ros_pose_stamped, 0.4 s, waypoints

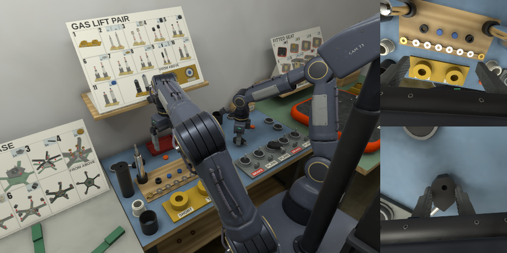R 446 -202 791, 0 0 -100, 57 -82 0, 35. L 475 161 963, 0 0 -100, 0 -100 0, 110. Base. Camera -136 539 1507, 65 -51 -56, -63 -77 -4
right_pose: {position: {x: 0.4463, y: -0.2024, z: 0.7913}, orientation: {x: 0.954, y: 0.300, z: 0.000, w: 0.002}}
right_gripper: {position: 0.0352}
left_pose: {position: {x: 0.4745, y: 0.1608, z: 0.9629}, orientation: {x: -1.000, y: 0.000, z: 0.001, w: 0.000}}
left_gripper: {position: 0.1100}
base: {forward: 0.0000, left: 0.0000, turn_left: 0.000}

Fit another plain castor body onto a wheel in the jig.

right_pose: {position: {x: 0.3561, y: -0.2093, z: 0.8495}, orientation: {x: 0.948, y: 0.320, z: 0.001, w: 0.001}}
right_gripper: {position: 0.0262}
left_pose: {position: {x: 0.4743, y: 0.1608, z: 0.9630}, orientation: {x: -1.000, y: 0.000, z: 0.000, w: 0.000}}
base: {forward: 0.0001, left: 0.0001, turn_left: 0.000}
